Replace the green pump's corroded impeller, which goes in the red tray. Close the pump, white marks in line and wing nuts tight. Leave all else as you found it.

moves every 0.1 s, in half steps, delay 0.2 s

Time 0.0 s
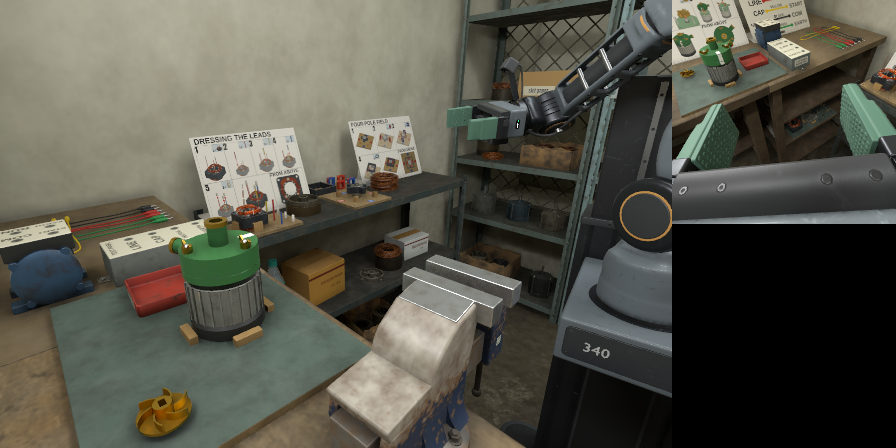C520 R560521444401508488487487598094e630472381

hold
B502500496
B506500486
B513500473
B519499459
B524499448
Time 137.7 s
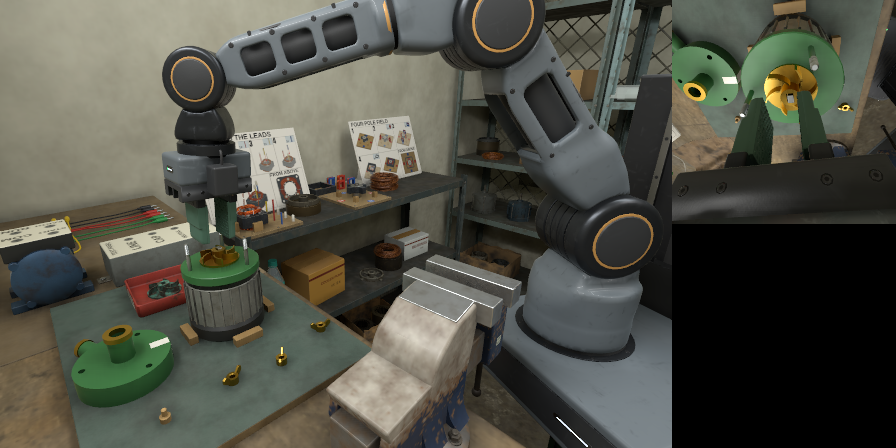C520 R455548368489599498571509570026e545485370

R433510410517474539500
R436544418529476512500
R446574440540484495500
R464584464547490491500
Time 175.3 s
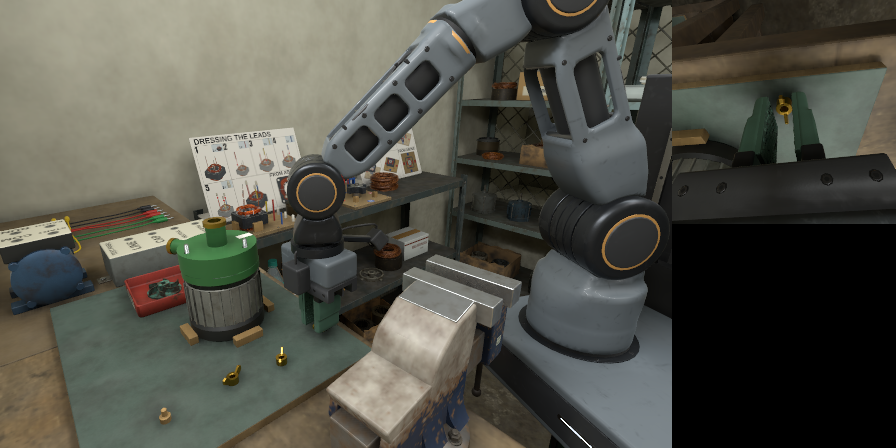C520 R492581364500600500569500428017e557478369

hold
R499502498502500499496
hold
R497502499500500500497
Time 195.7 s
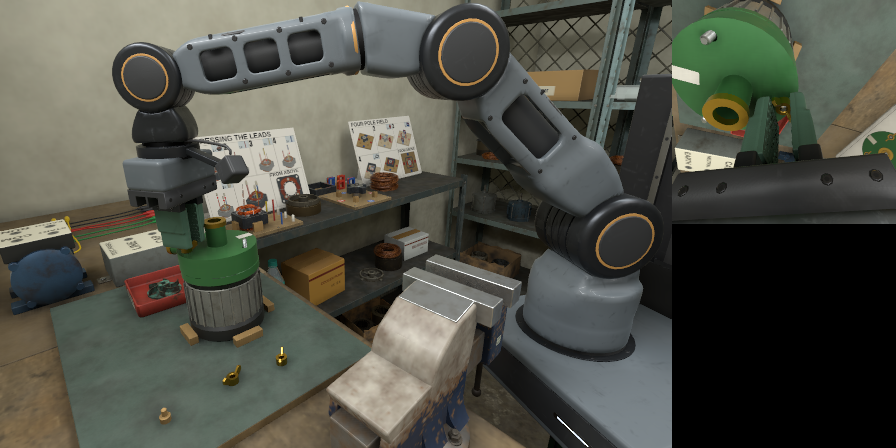C520 R449549363500600500459500409015e534494368

R499500496500616500500
R499500496500616500500
R499502498500616500500
R499502498500616500500
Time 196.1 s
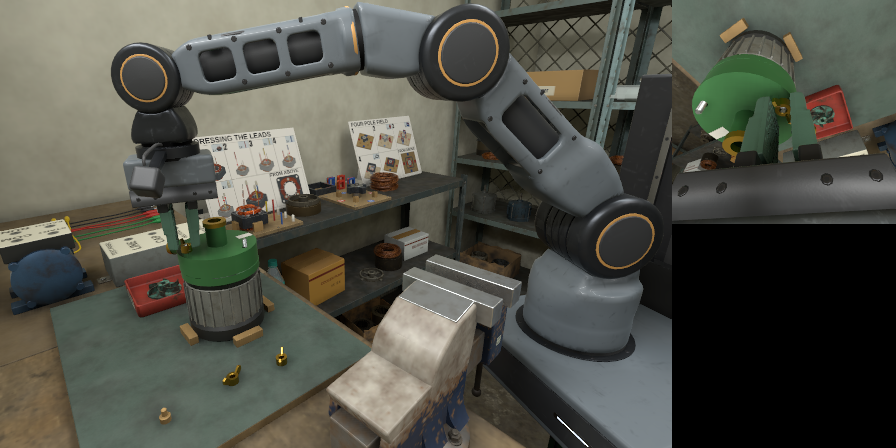C520 R449549363500600501403501475015e533494368

R499502498500616500500
R499502498500616500500
R499502498500616500500
R499502498500608500500
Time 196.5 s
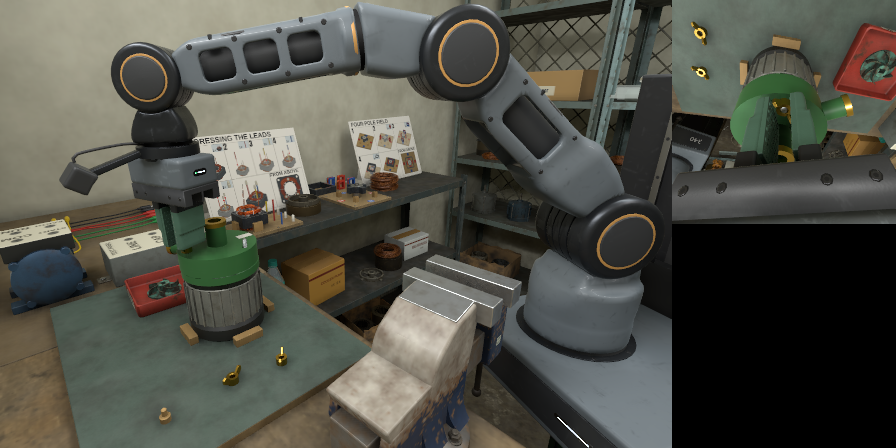C520 R449549363501600501419500559015e533494368

R498502497500566500500
R498502497500524500500
hold
R501502497
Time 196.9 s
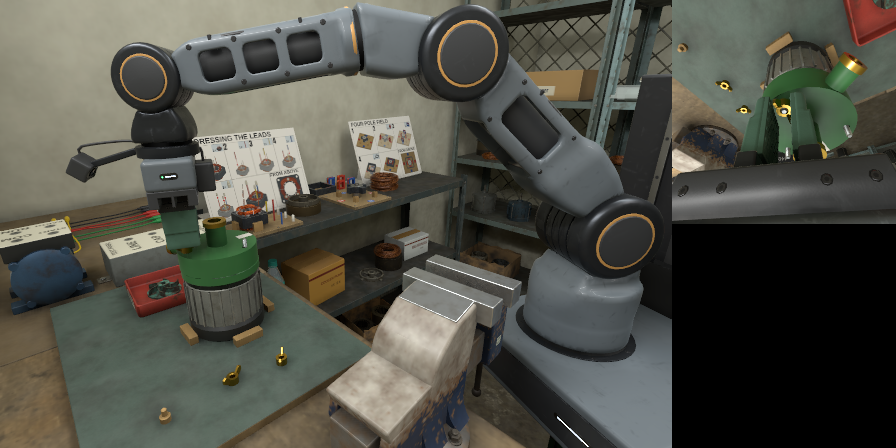C520 R449549363501600500469500595015e533494368

R501500497501492502500
R501492497501450502500
R501486497500406500500
R501490497500388500500
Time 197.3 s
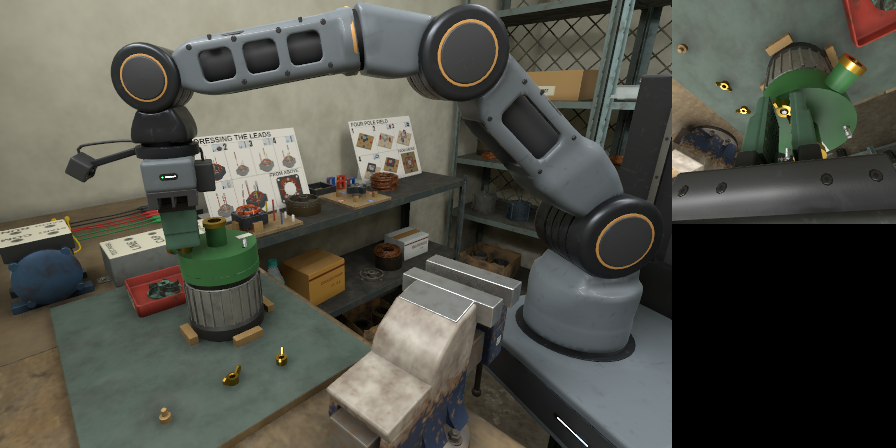C520 R449549363500600501462500593015e533494368

R502498499500384500500
R502500499500384500500
R501502497500386500500
R499502498501384502500
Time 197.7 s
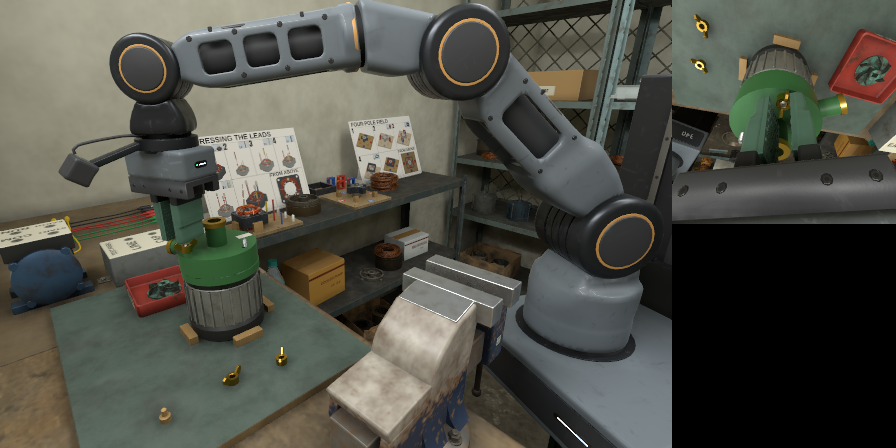C520 R449547363500600500403500523015e534494368

R501502497501384502500
R501500497500384500500
R501500497500384500500
R499502498500384500500
